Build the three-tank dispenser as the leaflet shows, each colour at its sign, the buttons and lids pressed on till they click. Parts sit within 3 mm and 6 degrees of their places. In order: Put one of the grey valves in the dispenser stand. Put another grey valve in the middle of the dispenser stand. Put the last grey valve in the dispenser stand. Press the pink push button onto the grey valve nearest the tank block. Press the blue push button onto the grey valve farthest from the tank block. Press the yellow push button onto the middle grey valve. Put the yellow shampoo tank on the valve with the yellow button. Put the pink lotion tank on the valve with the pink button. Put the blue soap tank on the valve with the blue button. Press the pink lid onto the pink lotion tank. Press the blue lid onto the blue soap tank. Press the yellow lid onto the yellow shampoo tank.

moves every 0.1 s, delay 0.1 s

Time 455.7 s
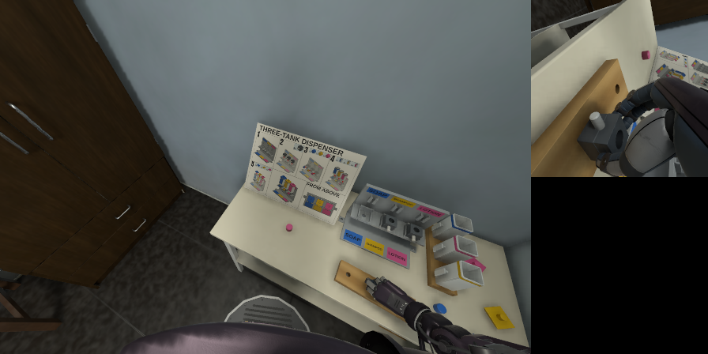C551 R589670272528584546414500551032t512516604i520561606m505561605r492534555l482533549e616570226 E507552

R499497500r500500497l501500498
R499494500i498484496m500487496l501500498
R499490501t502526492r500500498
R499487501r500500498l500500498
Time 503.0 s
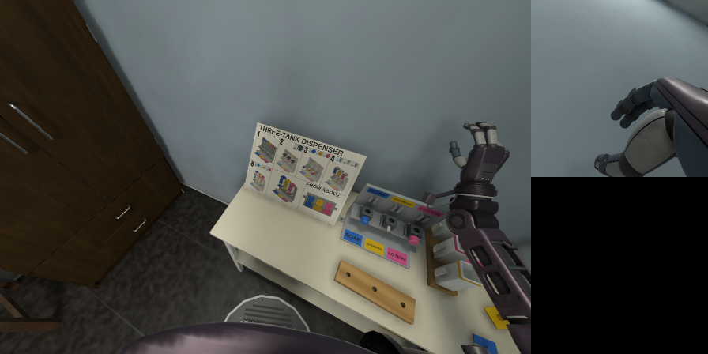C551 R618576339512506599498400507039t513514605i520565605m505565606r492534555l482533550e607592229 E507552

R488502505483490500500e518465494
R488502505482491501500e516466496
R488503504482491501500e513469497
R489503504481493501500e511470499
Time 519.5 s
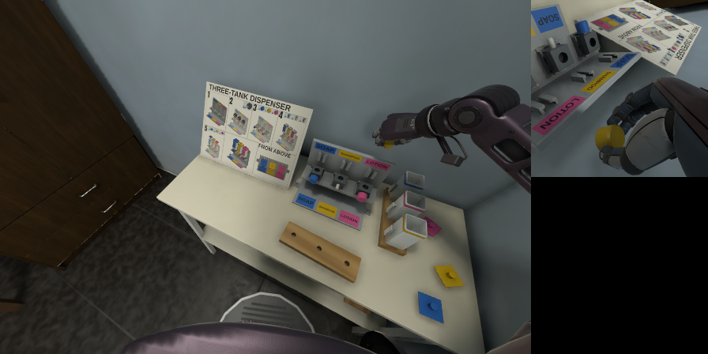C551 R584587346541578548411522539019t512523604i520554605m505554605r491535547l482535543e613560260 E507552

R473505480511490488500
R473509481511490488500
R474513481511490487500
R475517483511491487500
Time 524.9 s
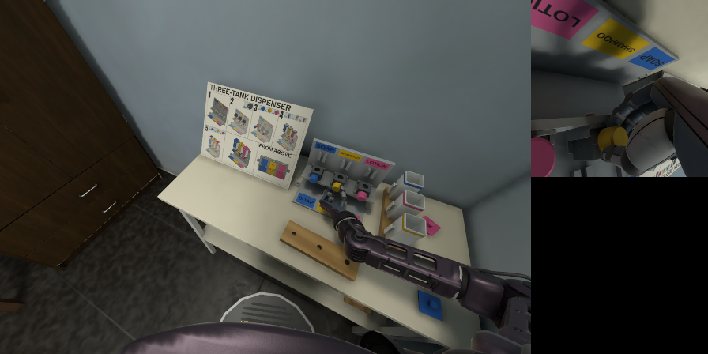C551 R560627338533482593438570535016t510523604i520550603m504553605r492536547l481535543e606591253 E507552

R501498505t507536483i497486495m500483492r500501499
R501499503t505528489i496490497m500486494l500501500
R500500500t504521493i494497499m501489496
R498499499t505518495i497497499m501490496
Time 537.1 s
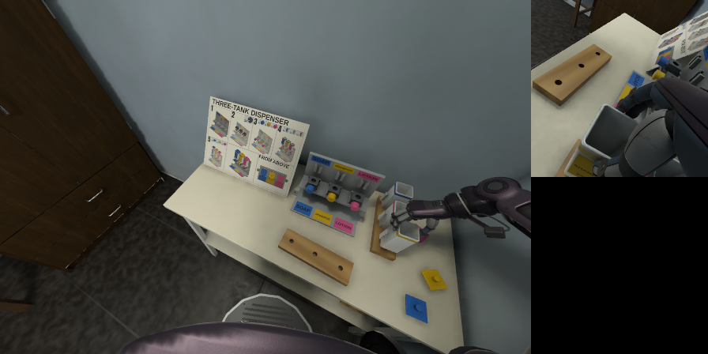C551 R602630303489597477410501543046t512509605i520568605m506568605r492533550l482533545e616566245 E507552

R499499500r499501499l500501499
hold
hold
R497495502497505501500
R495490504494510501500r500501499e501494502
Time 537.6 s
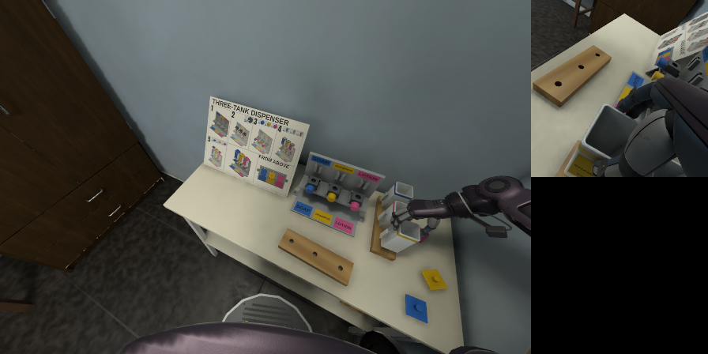C551 R602629303489597476410501544046t512509605i520568605m505568605r491534548l482535543e616566245 E507552

R493486506491514500500
R491485507490516499500
R488484509490516499500
R486483510491517498500
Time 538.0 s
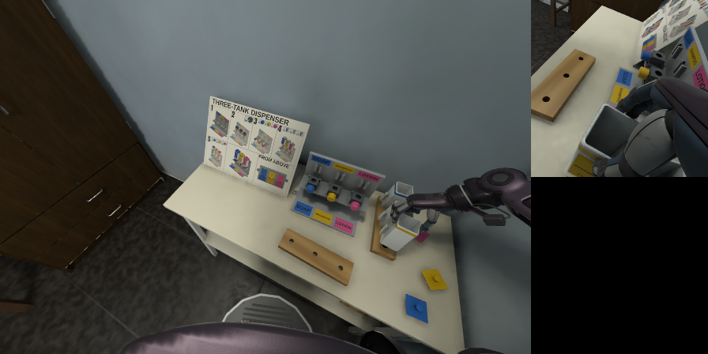C551 R599624305483593467421507560046t512509605i520568605m505568605r491535547l482535543e617563245 E507552

R484482512492518497500
R483481514492518497500
R481480515493518497500
R480480517494518496500
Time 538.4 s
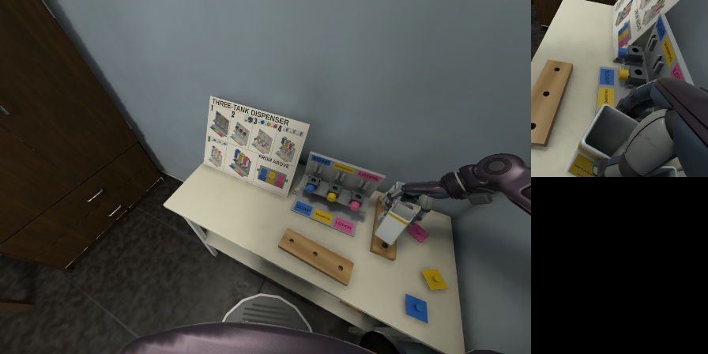C551 R593616311478589461438518576046t512509605i520568605m505568605r491535547l482535543e617561246 E507552

R478481518496519495500
R477482518497519495500
R477483519499519495500
R478484519500519495500
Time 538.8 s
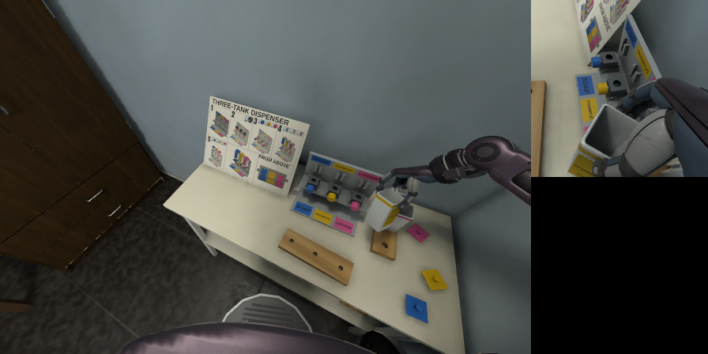C551 R584609318474589462462526589046t512509605i520568605m505568605r491535547l482535543e617560249 E507552

R477485520502519494500
R478487519503519494500
R479489518504519495500
R480491517505519496500
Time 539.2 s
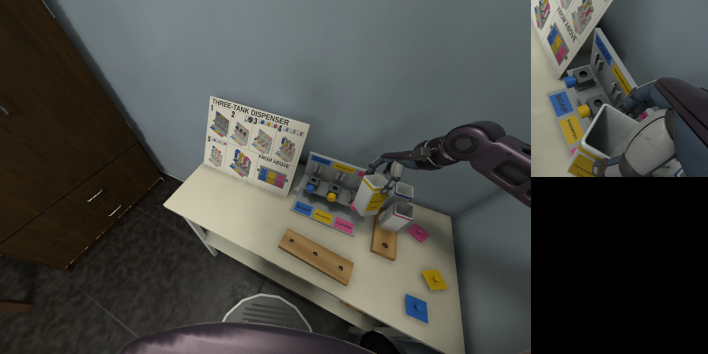C551 R576603327472592472489526596046t512509605i520568605m505568605r491535547l482535543e616559253 E507552

R481493516506518496500
R482494515507518496500
R484495514508518496500
R485497513509518497500e495500512
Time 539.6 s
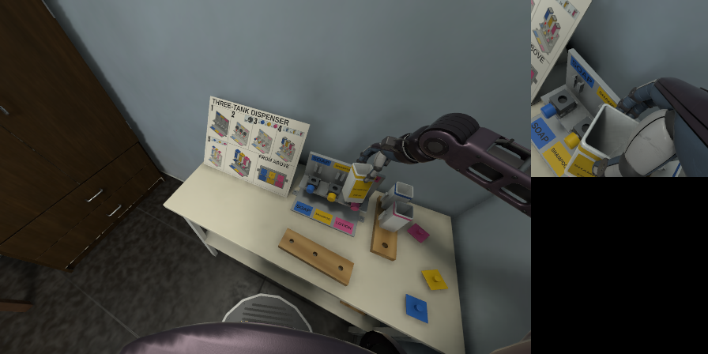C551 R568601334473595488515517597046t512509605i520568605m505568605r491535547l482535543e614559259 E507552

R487498512509517498500
R489499511509517498500
R490501511507514498500
R491502511505511499500
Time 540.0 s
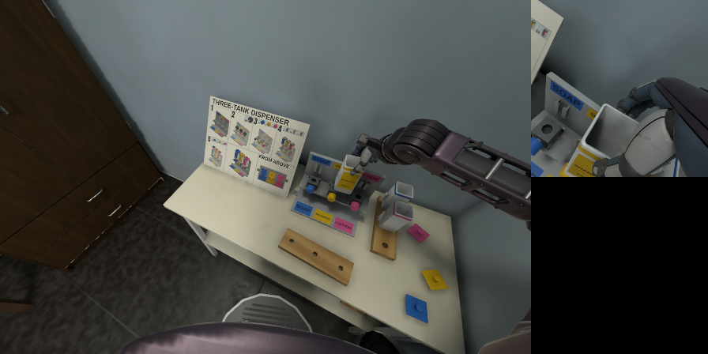C551 R564600340476597506539504592046t512509605i520568605m505568605r491535547l482535543e612560264 E507552

R494502507
R497501502501502500500
hold
R499499499
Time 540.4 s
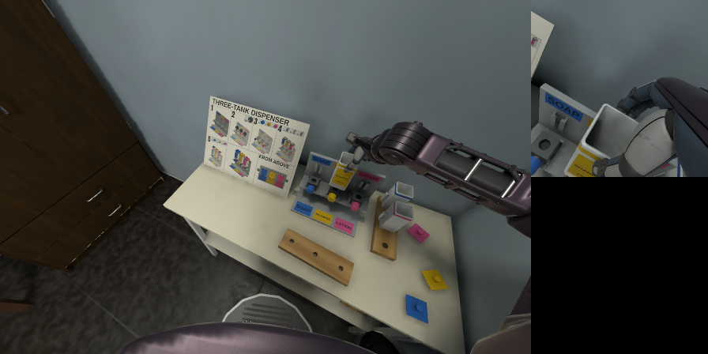C551 R562601342477597511545501589046t512509605i520568605m505568605r491535547l482535543e609562267 E507552

hold
R500501501
R501503502
R501505502
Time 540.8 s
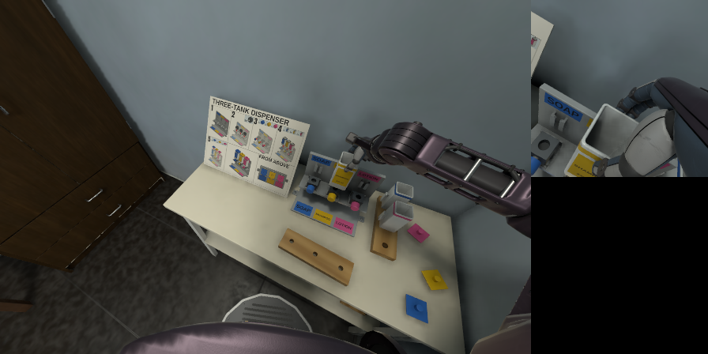C551 R563602343477597511545501589046t512509605i520568605m505568605r491535547l482535543e609562268 E507552

R500505502
R499505501
R499505500500500499500
R499506499
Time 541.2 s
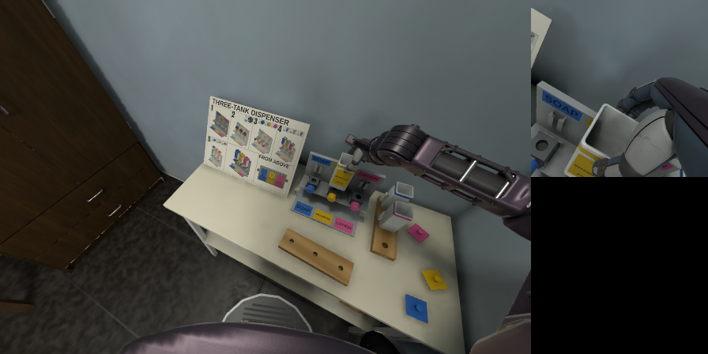C551 R563604344477597511545501589046t512509605i520568605m505568605r491535547l482535543e609563268 E507552

R499508499
R499510499
R499511500
R499510500
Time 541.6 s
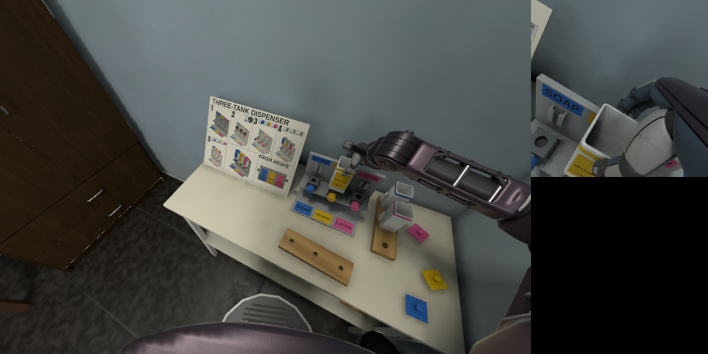C551 R563608344477597511545501589046t512509605i520568605m505568605r491535547l482535543e609564268 E507552

R499508500
R499506500
R499505499
R499503499
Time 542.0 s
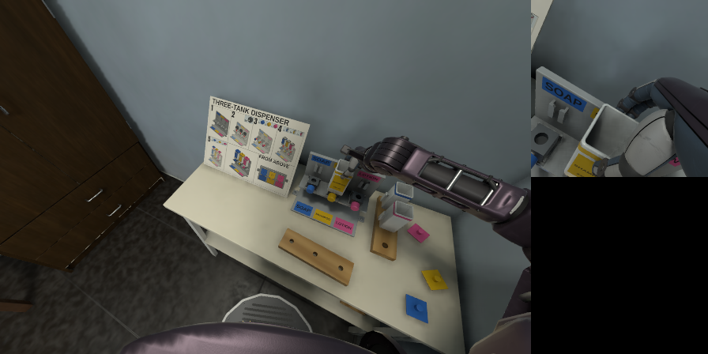C551 R563611344477597511545501589046t512509605i520568605m505568605r491535547l482535543e609566268 E507552

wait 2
Rt501512499i500494500m500494499
R499499500t499500500i500499500m500499500
Rt500498500i500502500m500502500
Rt500496500i500504500m500504500
Rt500493500i500509500m500509500r500500501l500500501
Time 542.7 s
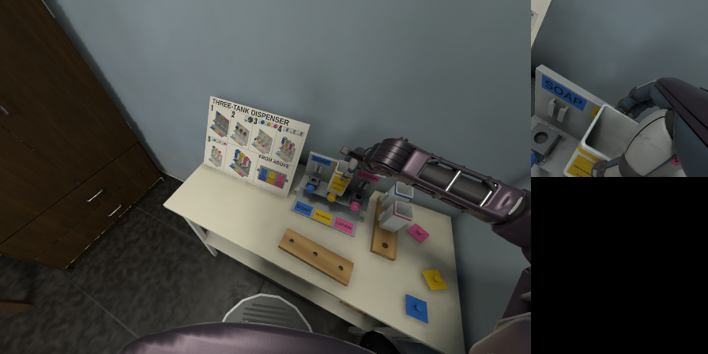C551 R563612344477597511545501589050t512506605i520569605m505569605r491535547l482535543e609566268 E507552

R498499499i500508500l501498502
Rt500497500i500505500m500505500r500499505l500499504
R499497499r500499504l500499503
R499490500
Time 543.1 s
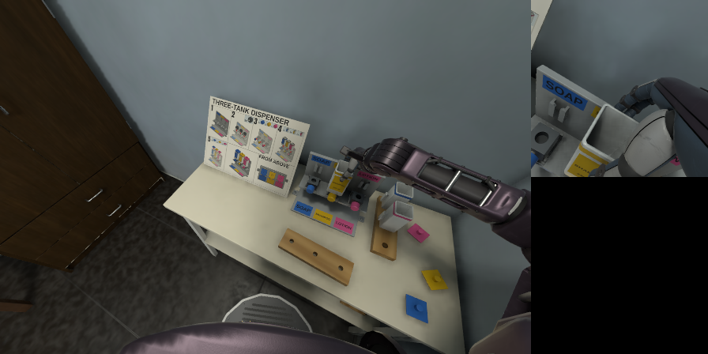C551 R563611344477597511545501589064t512500605i520577605m505577605r492534550l482533546e609566268 E507552

R499481500r500500502l500500501
R499477499500497499500l500500501
R500477499499494498500r500500502l500500501
R502483499498489496500l500500501
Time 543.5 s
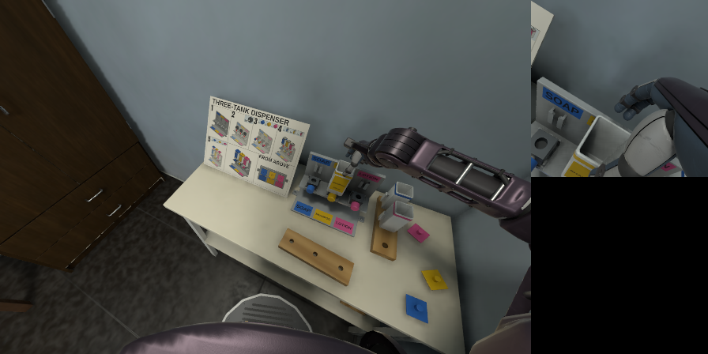C551 R563604344478597510543500590063t512501605i520577605m505577605r492534553l482533547e609564268 E507552

R504488499498484495500r500500502l501500501
R506492499497481495500r500500502l501500501e505490493
R508492498497480495500l500500501e505488493
R510493497497480495500l500500501
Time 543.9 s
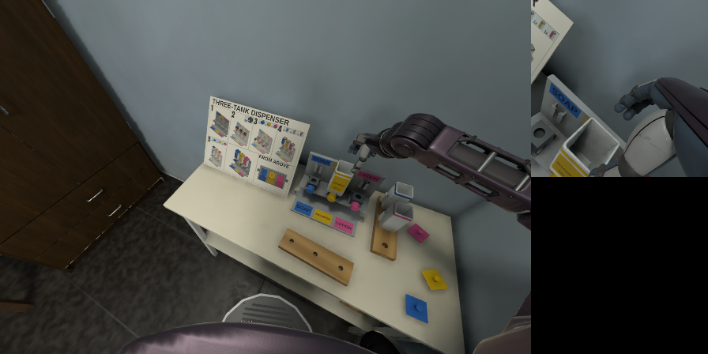C551 R566600343483598502522502598063t512501605i520577605m505577605r492534555l482533549e610560266 E507552

R512494496498481495500
R514494495498480496500
R515496494498480496500
R517497494498480497500
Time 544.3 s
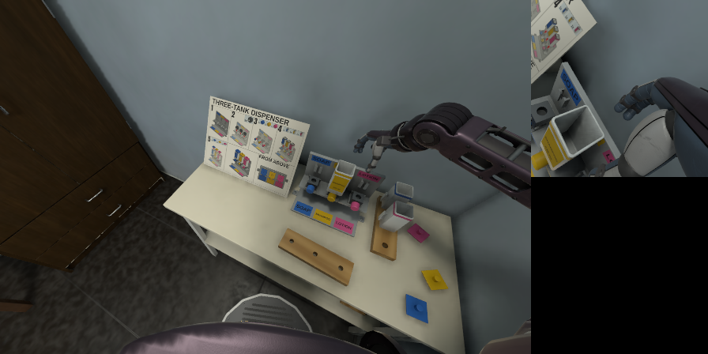C551 R571597341489599495494504600063t512501605i520577605m505577605r492534556l482533549e612557263 E507552

R518498493499480497500l500500501
R520500492500480498500
R521502491500479498500
R521504490500479499500
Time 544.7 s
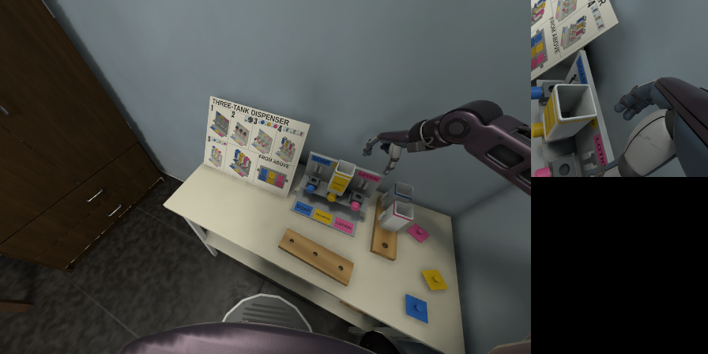C551 R580597338494599491466506594063t512501605i520577605m505577605r492534556l482533550e614556259 E507552

R521506489500479499500
R522507489501480499500
R522508489502480499500
R521510488503480500500
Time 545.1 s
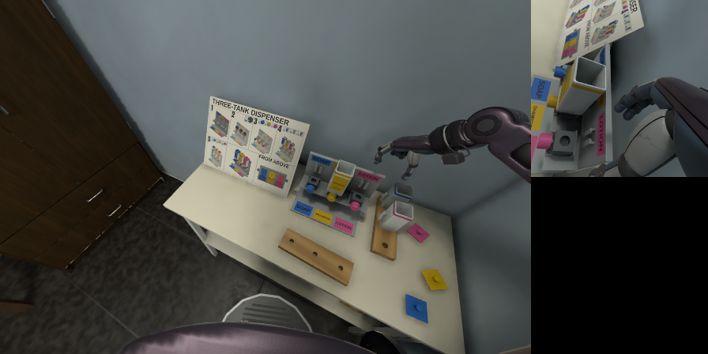C551 R589600334498600491441506580063t512501605i520577605m505577605r492534556l482533550e615557256 E507552

R521512488503479500500
R521513488503479500500
R520515488504480500500
R519516488504481500500
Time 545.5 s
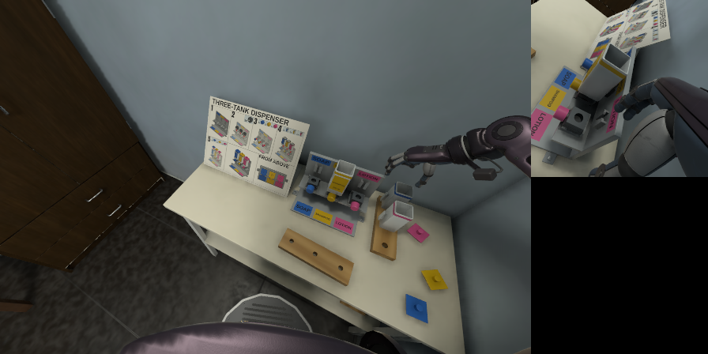C551 R598605330499600495420502560063t512501605i520577605m505577605r492534556l482533550e615559254 E507552

R520520487504483500500
R522530485502489500500
R523538484501495499500
R518536487e499509497
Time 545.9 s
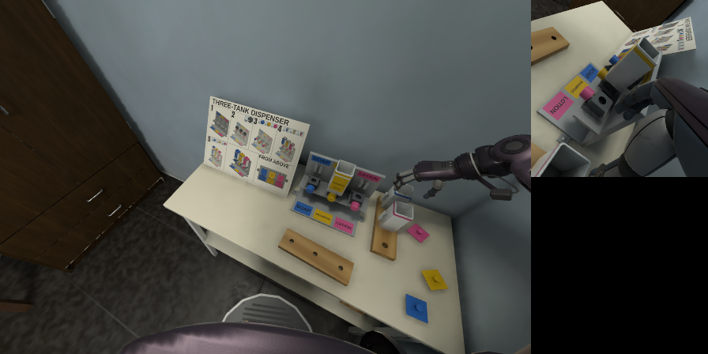C551 R607615324499600500410499543063t512501605i520577605m505577605r492534556l482533550e615562253 E507552

R509528493e498506500
R502515497e499503502
R499505499
hold
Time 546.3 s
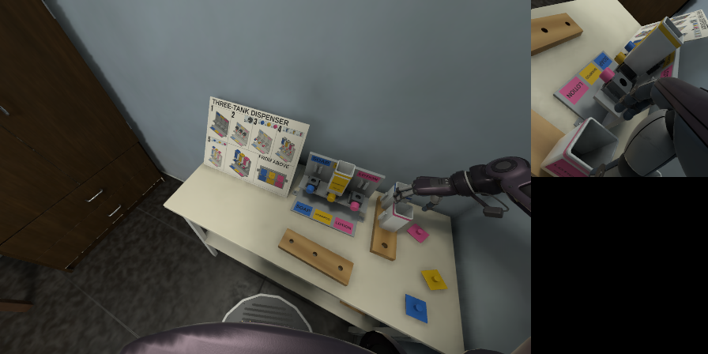C551 R611626321500600500410500543063t512501605i520577605m505577605r492534556l482533550e614566253 E507552

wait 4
R499499500
hold
R498499500
hold
hold
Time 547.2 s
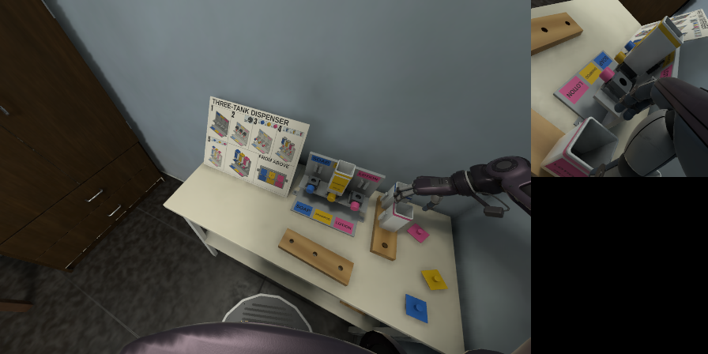C551 R611625322500600500410500543063t512501605i520577605m505577605r492534556l482533550e614565253 E507552

R499504500
R499512500500501500500
R499518499
R499519499
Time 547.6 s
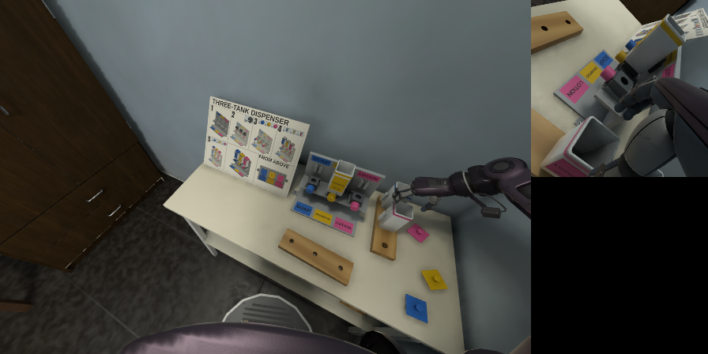C551 R611627322500600500410500543063t512501605i520577605m505577605r492534556l482533550e614566254 E507552

R499516499
R499513500
R499509500
R499506499
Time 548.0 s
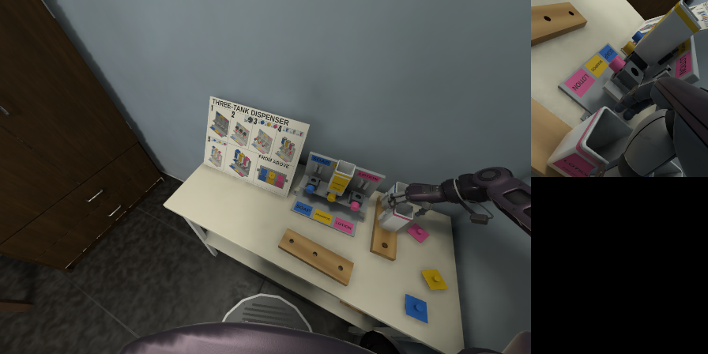C551 R611635322500600500410500544063t512501605i520577605m505577605r492534556l482533550e613570255 E507552

R498503499
hold
R499500500
hold
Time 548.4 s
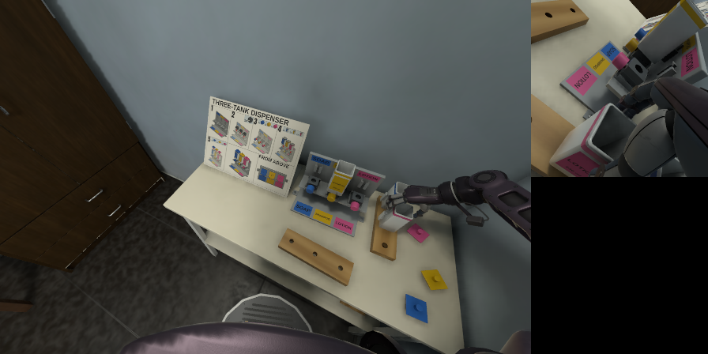C551 R611636321500600500410500544063t512501605i520577605m505577605r492534556l482533550e613570255 E507552

hold
Ri500499500m500499500
Rt500504500i500496500m500495500
hold
Rt500504500i500495500m500495500
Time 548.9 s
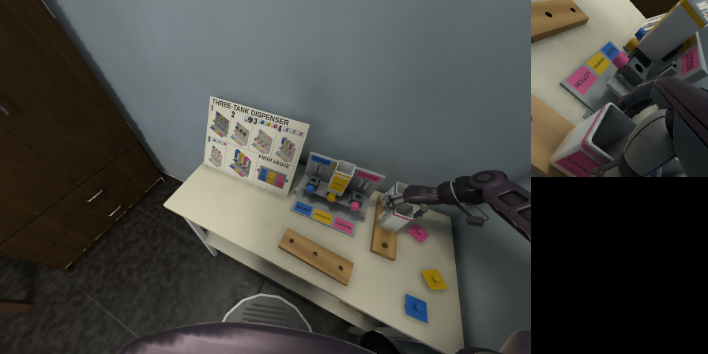C551 R611637322500600500410500544060t512503605i520575605m505575605r492534556l482533550e613571256 E507552

Rt500504500i500495500m500495500
Rt500504500m500495500
Rt500504500i500495500m500495500
Rt501500500i500495500m500499500
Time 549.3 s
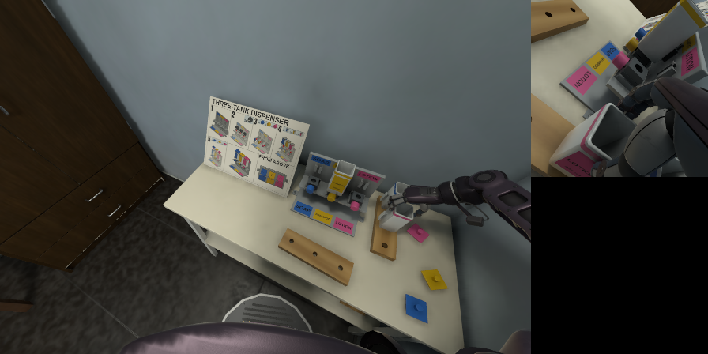C551 R611637322500600500410500544050t512507605i520570605m505569605r492534556l482533550e613571256 E507552

Rt500499500i500495500
Rt500506500i500498500m500497499
Rt501516499i499495500m500493499r500500498l501500498
Rt501525497i499491499m500489498
Rt501524496i499490498m500489497r500500497
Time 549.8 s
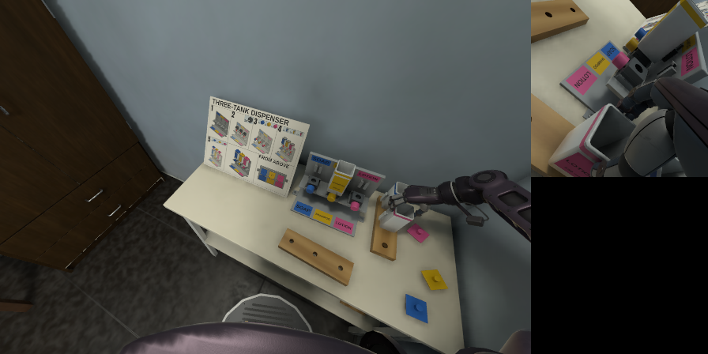C551 R611637322500600500410500544048t513507605i520568606m505568605r492534555l482533550e613571256 E507552

R498498500t501524496i499488498m500487497l501500498
R498496500r500500498
R499491499r500500498l500500498
R499487499r500500498l500500498
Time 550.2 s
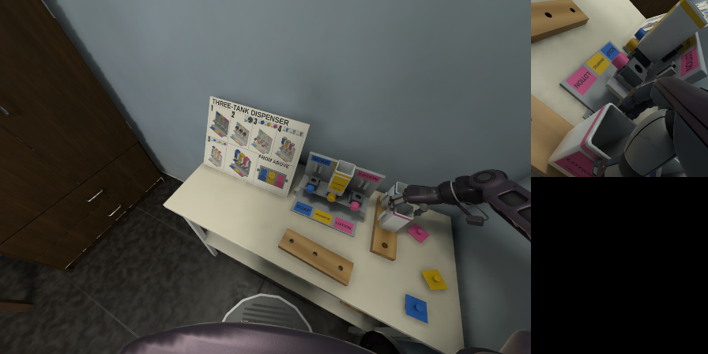C551 R611636322500600500410500544046t512508605i520568605m505568605r492534552l483533547e613570255 E507552

R499484499
R499483500r500500498l500500498
R499487500
hold
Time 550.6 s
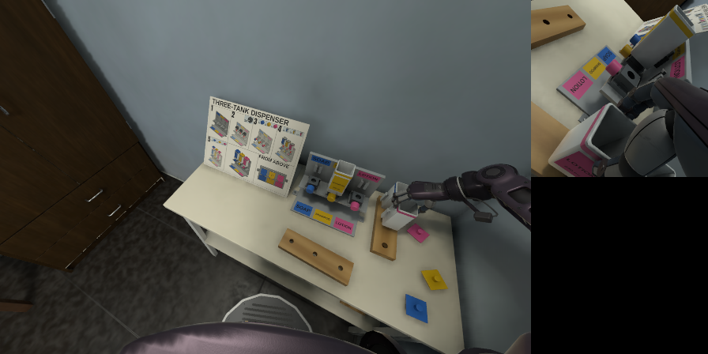C551 R611630322500600500410500544046t512508605i520568605m505568605r492534550l482533545e614568254 E507552

R499498499r500501498l500501499
hold
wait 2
R497492500498503500500t502524496r500501499l500501499
R495486500496507500500
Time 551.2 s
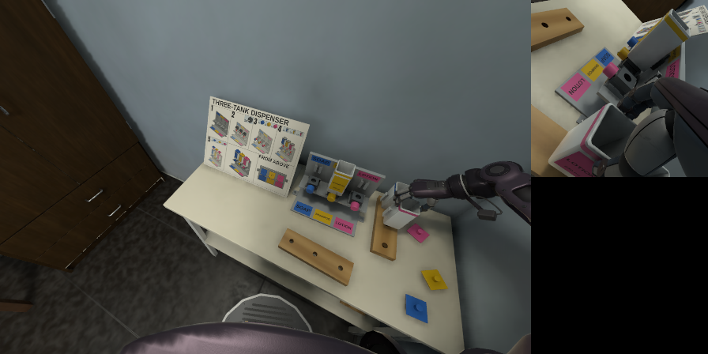C551 R611629322500600500410500544046t512508605i520568605m505568605r492534548l482534544e614567254 E507552

R494483500493511500500
R494485501491514500500
R494486502489516500500
R493485502489517499500
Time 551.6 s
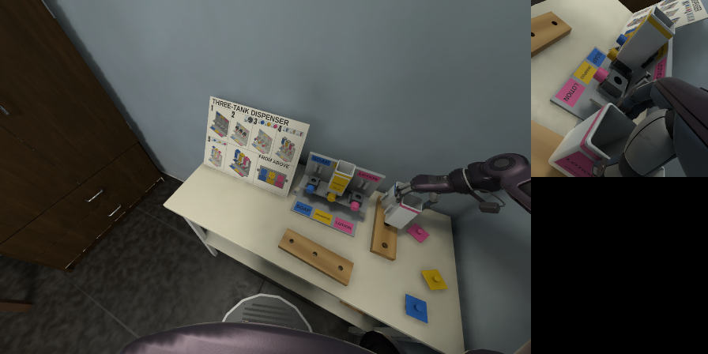C551 R609623322499600491417504556046t513508605i520568605m505568605r492535547l482535543e615565253 E507552

R492484502490517499500
R491483501491517498500
R490483501491517497500e502488501
R489482502491517497500e501489502
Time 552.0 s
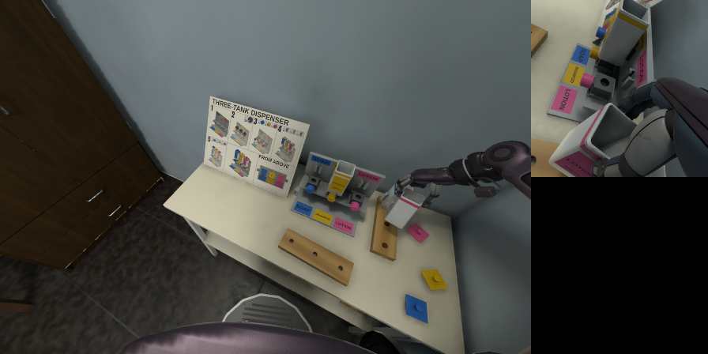C551 R607617322497597477433515573046t513508605i520568605m505568605r492535547l482535543e615562253 E507552

R488482503492517496500
R487482503492517495500
R486482503494518494500
R484482504495518494500
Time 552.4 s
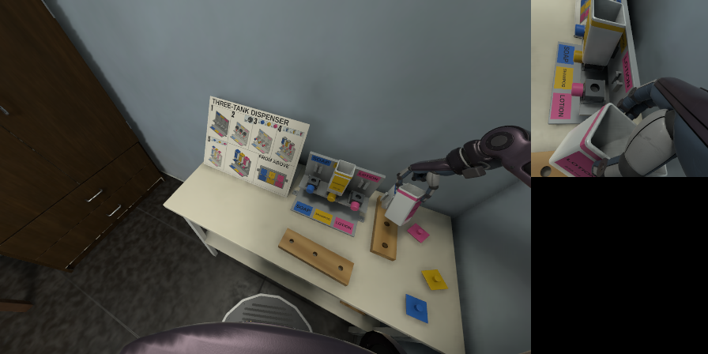C551 R602610323495594466453528584046t513508605i520568605m505568605r492535547l482535543e615558253 E507552

R484484504497518494500
R483485504499518493500
R483486504501518493500
R482487505503518493500
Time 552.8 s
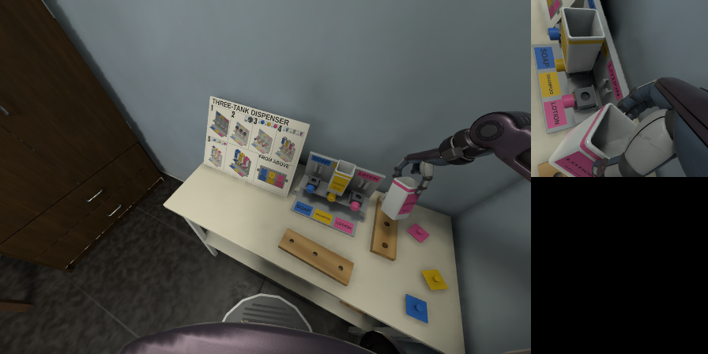C551 R596603325495593463479535591046t513508605i520568605m505568605r492535547l482535543e615555254 E507552

R482489505505518493500
R482491505507517493500e500494502
R483494505508516494500e500492502
R485496505510516494500
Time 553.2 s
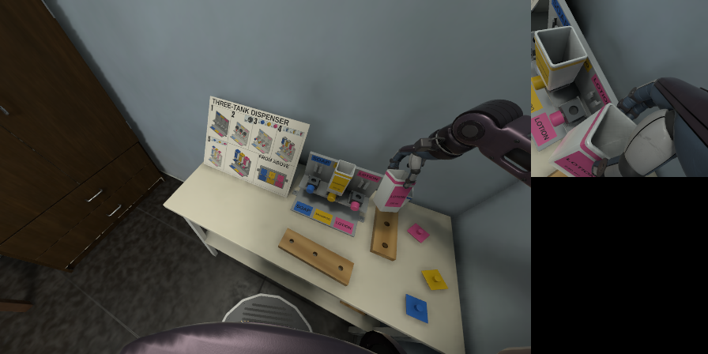C551 R589599327496595470506530595046t513508605i520568605m505568605r492535547l482535543e615554255 E507552

R486497504511516495500
R486499504511516496500e500497503
R487500504512515496500e500496504
R488502505512514497500
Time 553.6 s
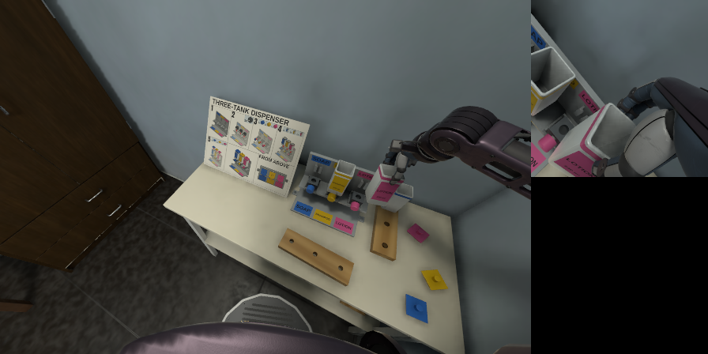C551 R584599330498599485530514594046t513508605i520568605m505568605r492535547l482535543e615552257 E507552

R489505507509511498500
R489508509505507499500
R492506507
R496502502501501500500
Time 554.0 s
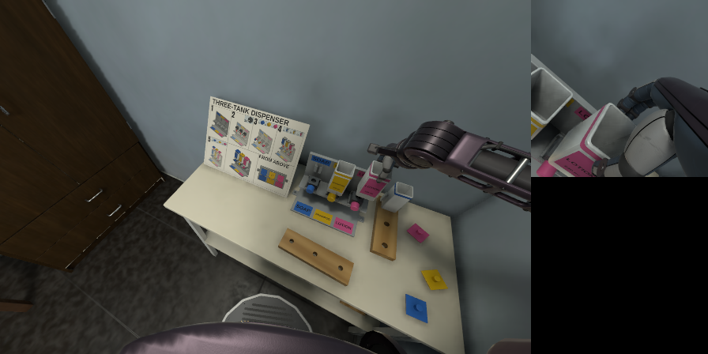C551 R580600333501600499544501590046t513508605i520568605m505568605r492535547l482535543e613553261 E507552

hold
hold
hold
hold
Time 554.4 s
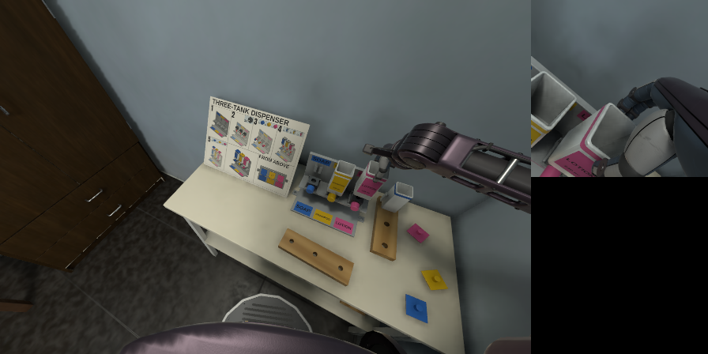C551 R579601334501600499545500589046t513508605i520568605m505568605r492535547l482535543e613553261 E507552

R500502502
R501504503
R502505503e500496501
R501504502e500494501
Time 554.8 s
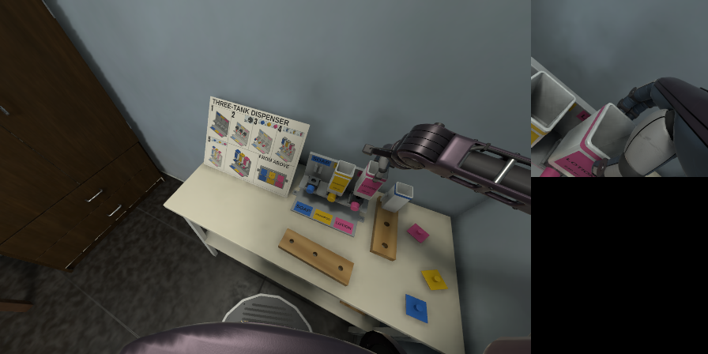C551 R580602335501600499545500589046t513508605i520568605m505568605r492535547l482535543e613554262 E507552

R500504501
R499505500
R499507500
R499508499
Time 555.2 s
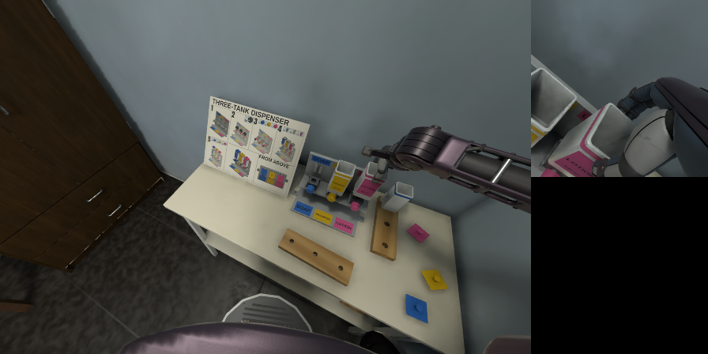C551 R580604335501600499545500589046t513508605i520568605m505568605r492535547l482535543e613552262 E507552

R498510499t500524496r499501500
R498510500
R499510500
R499508500
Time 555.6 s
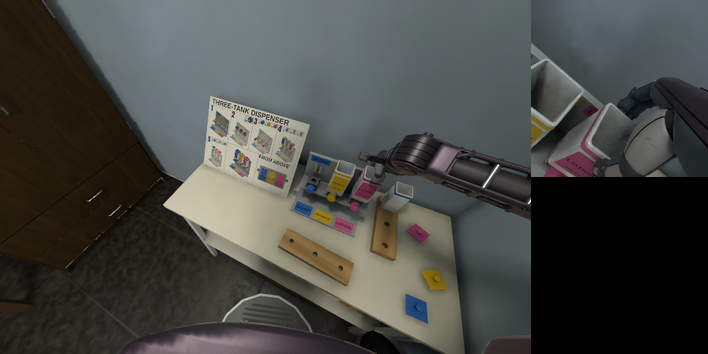C551 R580609335501600499545500589046t512508605i520568605m505568605r491536547l482535543e613554262 E507552

R499507500
R499506500
hold
R499500499
